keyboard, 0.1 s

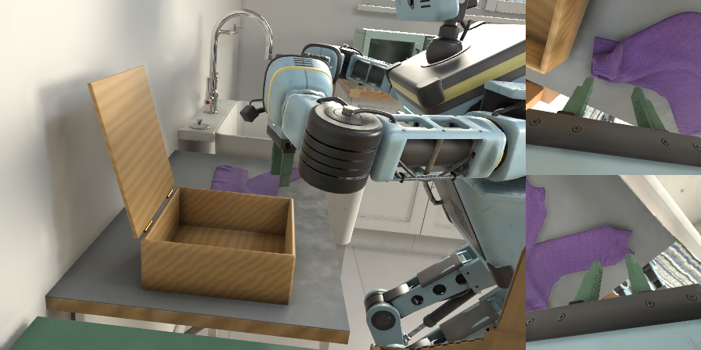R 128 324 1139, -6 100 -6, 62 9 78, 35. L 63 306 840, 0 100 1, -23 -1 97, 56. Base. Camera 404, 3 35 94, 100 -9 0

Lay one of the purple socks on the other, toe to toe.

R> a12 r1 s3 q2
